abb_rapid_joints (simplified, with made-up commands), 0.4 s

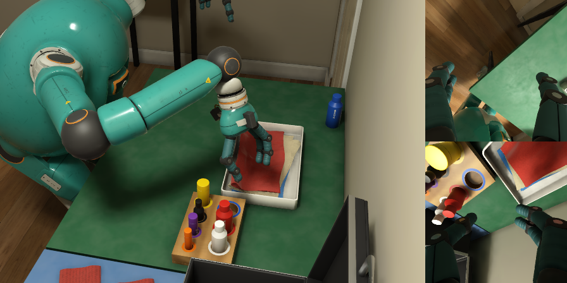R joints 110 85 -57 101 81 -98 -14, 587 -347 139, 29 -18 -94, 56 83 2, 62, tips 0 -40 145, 12 39 146, -12 39 147. L joints 144 106 -77 127 -62 103 11, 381 306 203, 8 0 -100, 71 -71 6, 126, tips 0 75 145, 12 -74 146, -12 -74 146. Torso joints 295. Base. Camera 677 -1164 847, -16 77 -62, 98 21 0
T_ROB_R: MoveAbsJ [110.3,84.6,-56.6,101.4,81.3,-97.8,-13.9], v10, fine, tool0;
T_ROB_R: g_MoveTo 61.6;
T_ROB_R: Set_thumb [0.0,-39.9,145.3];
T_ROB_R: Set_index [11.5,39.0,146.3];
T_ROB_R: Set_middle [-11.5,38.5,146.9];
T_ROB_L: MoveAbsJ [144.0,105.8,-76.8,126.9,-61.7,102.5,10.7], v10, fine, tool0;
T_ROB_L: g_MoveTo 126.1;
T_ROB_L: Set_thumb [0.0,74.8,145.2];
T_ROB_L: Set_index [11.5,-73.7,146.5];
T_ROB_L: Set_middle [-11.5,-73.7,146.4];
Set_torso [295.4];
Set_base [0.0,0.0,0.0];

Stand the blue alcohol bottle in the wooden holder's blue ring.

T_ROB_R: MoveAbsJ [115.3,75.3,-59.4,98.1,78.5,-97.5,-15.9], v200, fine, tool0;
T_ROB_R: g_MoveTo 61.7;
T_ROB_R: Set_thumb [0.0,-40.2,145.3];
T_ROB_R: Set_index [11.5,39.3,146.3];
T_ROB_R: Set_middle [-11.5,38.9,146.9];
T_ROB_L: MoveAbsJ [144.3,105.8,-76.6,126.8,-61.5,102.8,10.8], v10, fine, tool0;
T_ROB_L: Set_thumb [0.0,75.4,146.0];
T_ROB_L: Set_index [11.5,-74.0,146.4];
T_ROB_L: Set_middle [-11.5,-74.1,146.4];
Set_torso [293.6];
